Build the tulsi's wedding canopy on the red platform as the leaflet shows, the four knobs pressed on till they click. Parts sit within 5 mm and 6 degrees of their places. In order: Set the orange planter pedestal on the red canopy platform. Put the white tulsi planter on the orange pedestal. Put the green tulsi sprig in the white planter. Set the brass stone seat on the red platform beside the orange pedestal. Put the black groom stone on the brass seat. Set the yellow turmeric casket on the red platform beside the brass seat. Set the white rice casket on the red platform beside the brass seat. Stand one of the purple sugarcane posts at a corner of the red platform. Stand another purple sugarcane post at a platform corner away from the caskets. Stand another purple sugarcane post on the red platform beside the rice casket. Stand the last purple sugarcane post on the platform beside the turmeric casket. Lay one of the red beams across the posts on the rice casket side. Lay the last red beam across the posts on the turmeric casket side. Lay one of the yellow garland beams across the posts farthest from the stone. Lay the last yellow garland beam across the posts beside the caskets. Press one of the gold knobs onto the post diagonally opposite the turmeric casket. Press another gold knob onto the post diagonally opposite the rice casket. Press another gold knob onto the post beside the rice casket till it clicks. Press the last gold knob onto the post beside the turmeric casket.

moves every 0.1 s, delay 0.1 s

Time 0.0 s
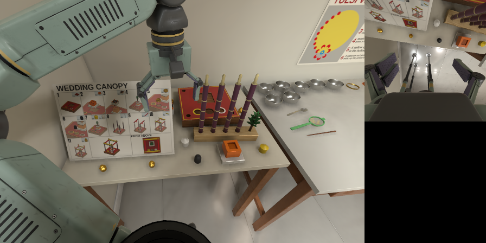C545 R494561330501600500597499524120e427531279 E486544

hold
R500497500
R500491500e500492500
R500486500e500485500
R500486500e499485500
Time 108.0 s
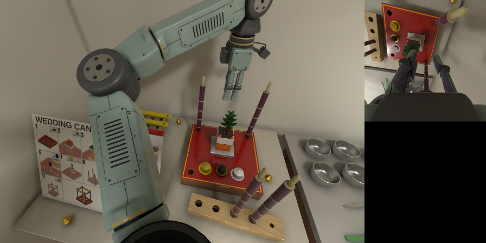C545 R542569357500600500502500600040e465538319 E486544

R498474446500503500500
R487476443499505500500
R484480443499506500500
R486485442499508500500
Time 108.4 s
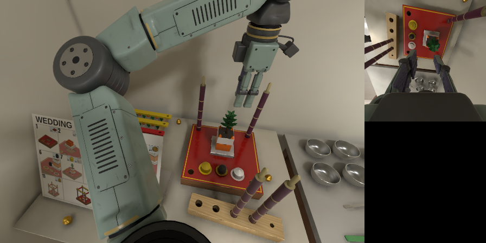C545 R541559334500600500507500600040e462531313 E486544

R491488440499508500500
R498491439499508500500
R503494439498509500500
R507497442498508500500
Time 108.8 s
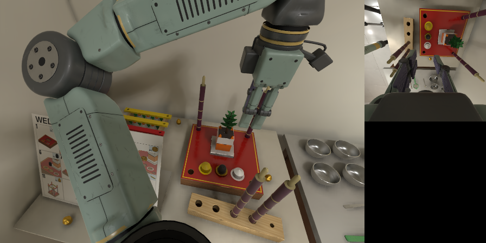C545 R539554310500600501518499598040e455528308 E486544

R510500446498506500500e510491499
R510503453499505500500e516499509
R510506462e517503513
R507508476499502500500
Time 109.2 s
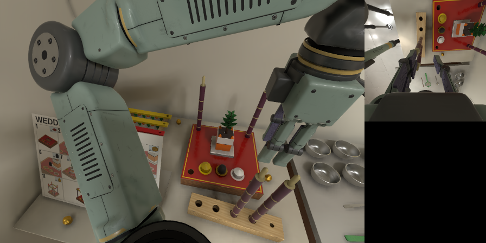C545 R543555288500600500527500596040e459525307 E486544

R503508487
R501506494
R500504497
hold
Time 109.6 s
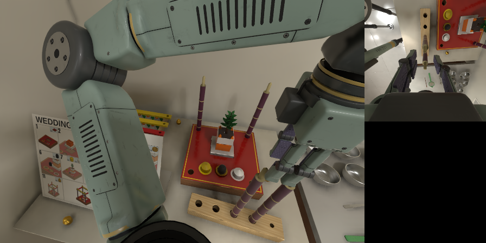C545 R544558283500600500528500596040e463525309 E486544

R500500500
hold
hold
R499510501
R497521502
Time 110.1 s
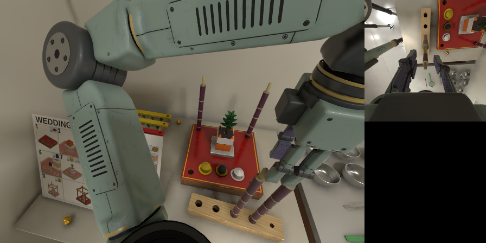C545 R544558283500600499528500596040e462525309 E486544

R496526502
R497525501
R497523501
R497522501
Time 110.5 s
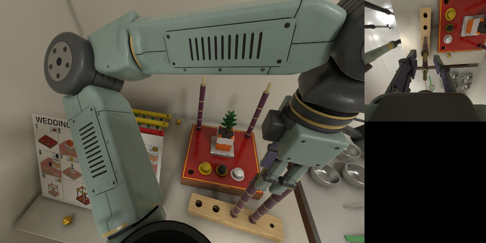C545 R543568284500600499528501596040e460529311 E486544

R497521501
R498520501
R498518501
R498516500
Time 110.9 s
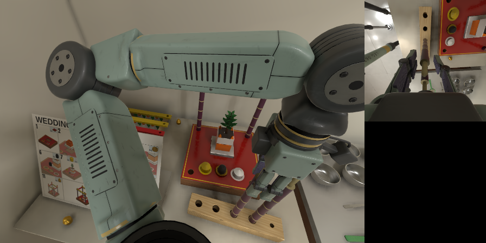C545 R542577284500600499528501596040e458533312 E486544

R498514500
R499511500
R499507500
hold
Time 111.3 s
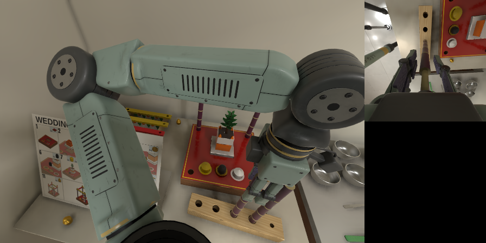C545 R541583284500600499528501596040e457535313 E486544

hold
R500500500500500500471
hold
hold
hold
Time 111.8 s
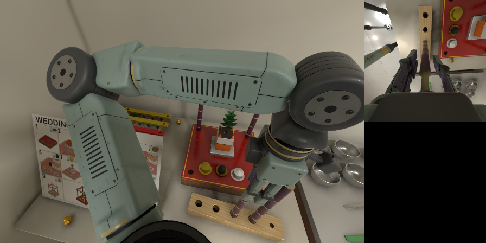C545 R541583284500600499528500596035e456535313 E486544

hold
hold
hold
R500499500500500500492
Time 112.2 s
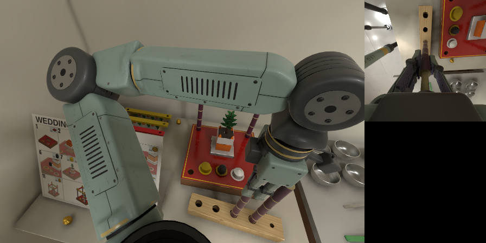C545 R541583284500600499528501596019e456535313 E486544

hold
hold
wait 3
R501494501501500499500
R501487501
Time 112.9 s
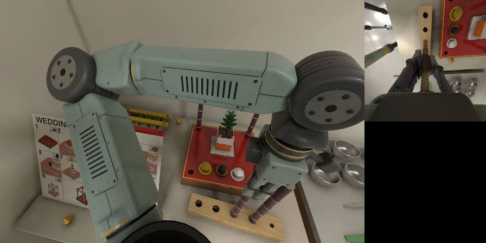C545 R541583284500600499528501596018e456535313 E486544

R500483500
R500481500
R502477504
R505474510
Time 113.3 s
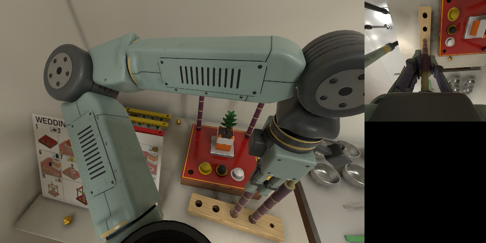C545 R541576284501600500528500596018e456533312 E486544

R512472520
R520471531
R530479538500500501500
R536491537
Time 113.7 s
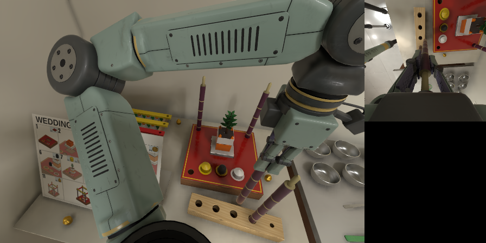C545 R546565292501600500528500596018e461530312 E486544

R536505530
R530515522e526511516
R519517514e519519517
R511515508501500499500e511519514
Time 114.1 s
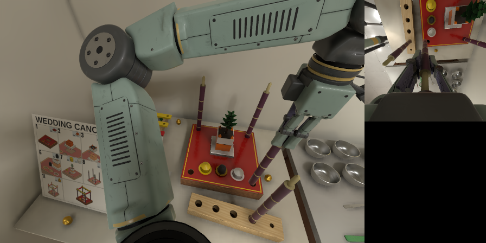C545 R559565305500600500528500596018e474529317 E486544

R504509503
R502505500
hold
hold
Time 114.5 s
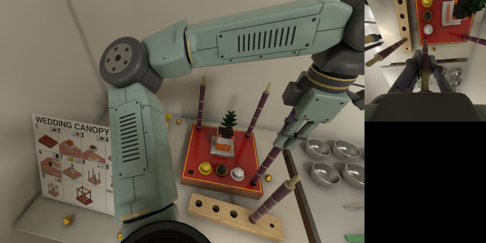C545 R562569307500600501528499596018e477534320 E486544

hold
R500501500
R500503500
R500505500499500500500
R500505500
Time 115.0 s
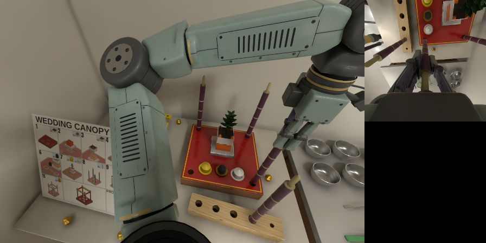C545 R563570307500600501528499596018e477534321 E486544

R500505500
R500505500
R500505500
R500505500
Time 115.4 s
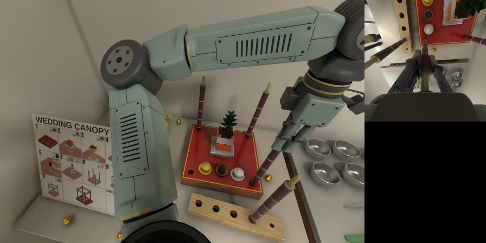C545 R563572307500600500528500596018e477535321 E486544

R500506500
R500506500
R500506500
R500506500
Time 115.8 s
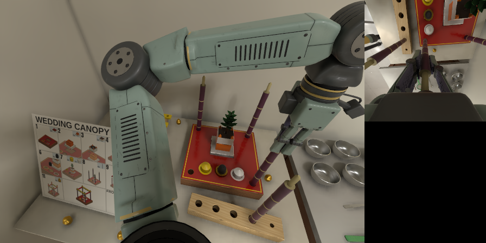C545 R563575307500600500528500596018e476536322 E486544

R500506500
R500506500
R501506500
R501505500
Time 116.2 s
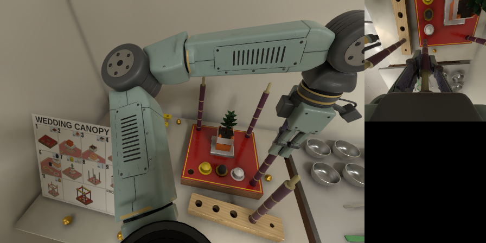C545 R563577307500600500528500596018e476537322 E486544

R500505500
R500506500
R500506500
R500506500
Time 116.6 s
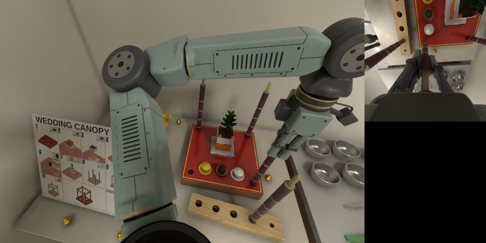C545 R563580307500600500528500596018e476538322 E486544

R500506500
R500505500
R500504500
hold
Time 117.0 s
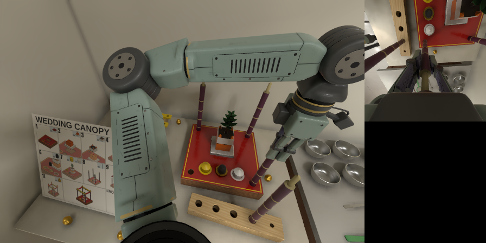C545 R563582307500600500528500596018e476539323 E486544

hold
R500502500
R500501500500500500518
R500500500
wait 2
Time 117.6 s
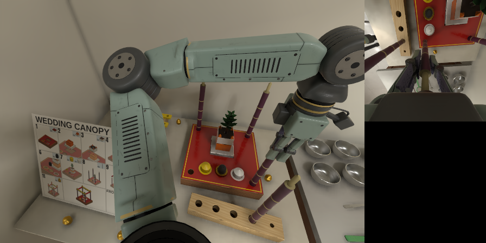C545 R563582307500600500528500596023e475539323 E486544

hold
hold
R500499500
R503494498
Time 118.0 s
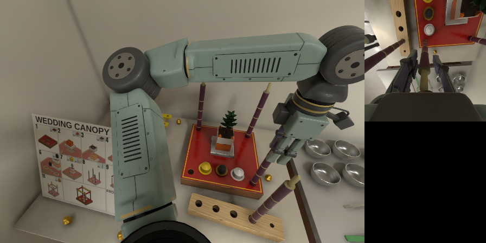C545 R563582307500600500528500596036e475539323 E486544

R507489495
R516489489
R525492482500500500504
R531494470e538489500
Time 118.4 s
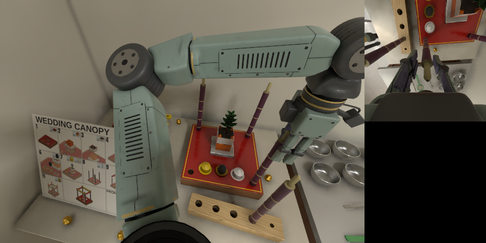C545 R566578305500600500528500596036e479537322 E486544

R529495461e543499504
R514498453e533501503
R496502452500500500500e515497499
R482505460e498495497
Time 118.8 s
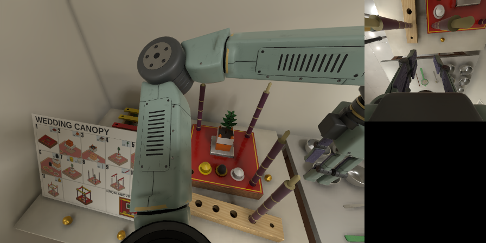C545 R576576290500600500528500596040e494534323 E486544

R477506472e490499499
R480506486
R485504494
R491502498
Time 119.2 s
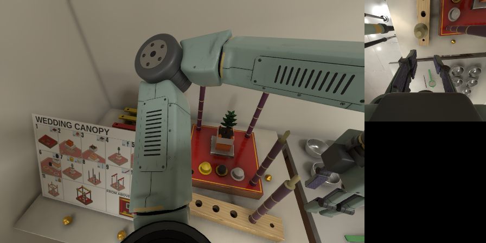C545 R569579277500600501528499596040e492533322 E486544

R495501500
hold
hold
hold
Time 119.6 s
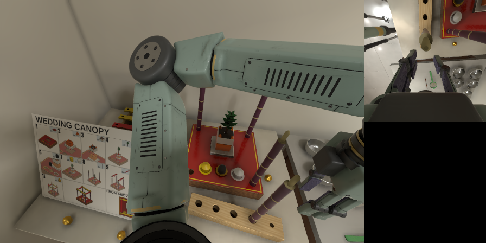C545 R566579277500600500528500596040e490534323 E486544

hold
hold
hold
R490503503
R480506506
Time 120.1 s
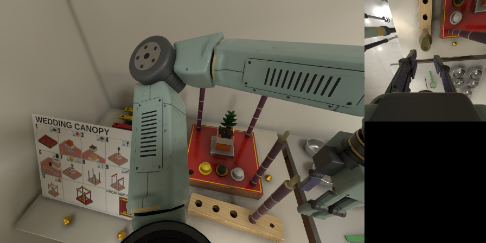C545 R566579277500600500528500596040e490534323 E486544

R476507508
R479506507
R483505505
R487504503
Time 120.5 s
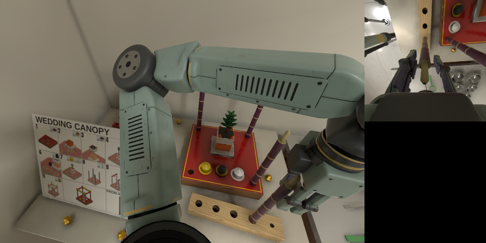C545 R557582280500600500528500596040e480538323 E486544

R493502502
R497501501
hold
R500500500500500501471
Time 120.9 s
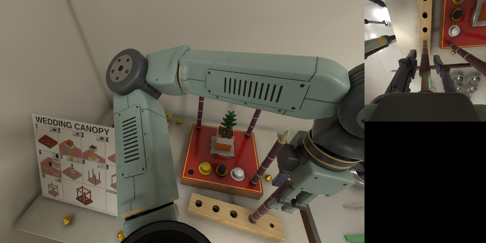C545 R554583280500600500528500596040e477540323 E486544

hold
hold
hold
hold
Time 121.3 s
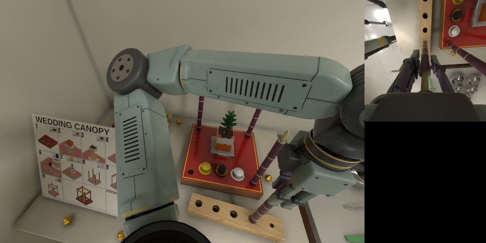C545 R554583280499600500528500596023e477540323 E486544

hold
hold
R500500500500500500492
hold
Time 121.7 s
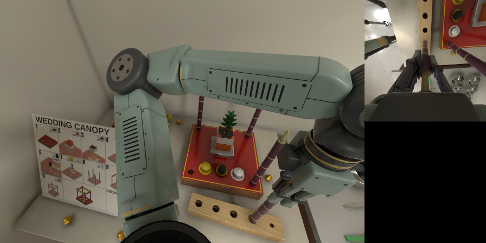C545 R554583280499600500528500596019e477540323 E486544

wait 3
R500493500
R500487500
R500482500
R500481500
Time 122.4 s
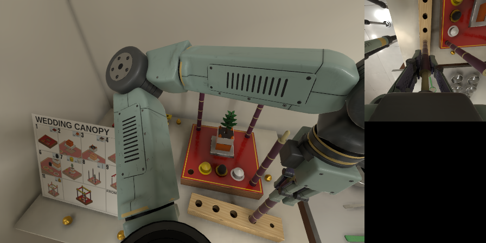C545 R554579280499600500528500596018e477539323 E486544

R498477502
R494472504
R482471513
R469472522
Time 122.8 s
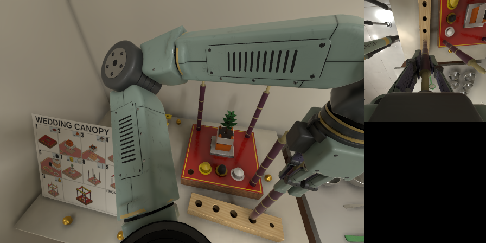C545 R552569282500600500528500596018e476535321 E486544

R457476531500500500500e453509487
R451482536e439501473
R448488539e434498462
R447493541e436494453
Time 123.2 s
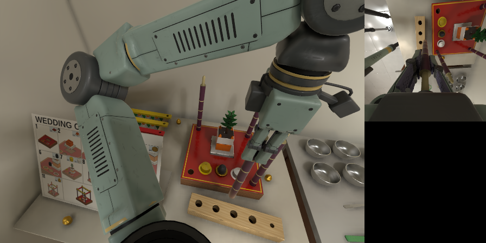C545 R534560295500600500528500596018e458538315 E486544

R451501541500500500500e446497453
R456509541e456499457
R466517534e471508473
R474522527e479509481
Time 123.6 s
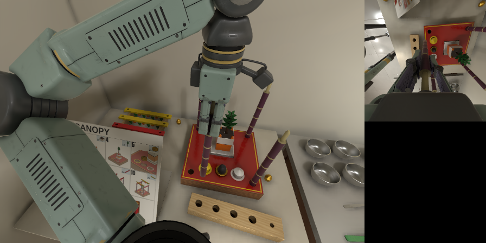C545 R515561312501600499528500596018e436537297 E486544

R485521517e486505486
R492516510e491500489
R497509504e496499494
R499504501
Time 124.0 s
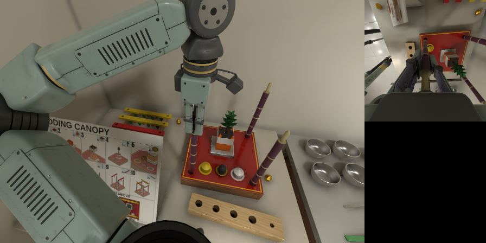C545 R509569318500600500528500596018e429539291 E486544

R500502500
R500501500
hold
hold
hold
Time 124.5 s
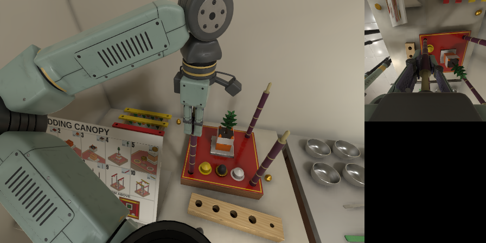C545 R509570318500600500528500596018e429540290 E486544

R500501501
R499503501
R499504501
R499504501
R500504501
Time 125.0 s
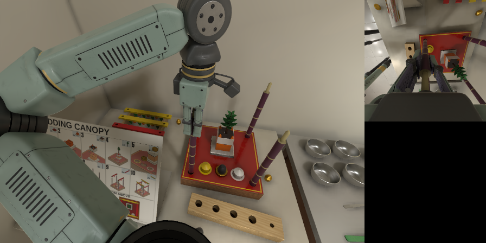C545 R509571318500600500528500596018e428540290 E486544

R500505500
R500505500
R500506500
R500506500
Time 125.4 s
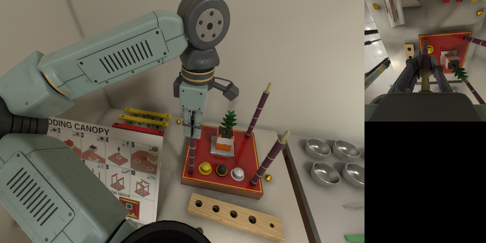C545 R509573319500600500528500596018e428541291 E486544

R500506500
R500505500
R500505500
R500506500
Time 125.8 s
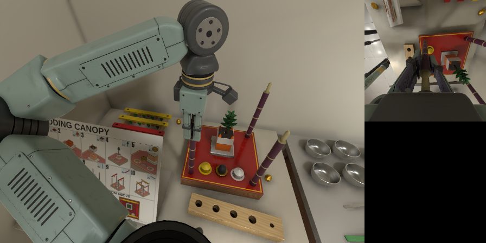C545 R509575319500600500528500596018e428542291 E486544

R500506500
R500506500
R500506500
R500506500
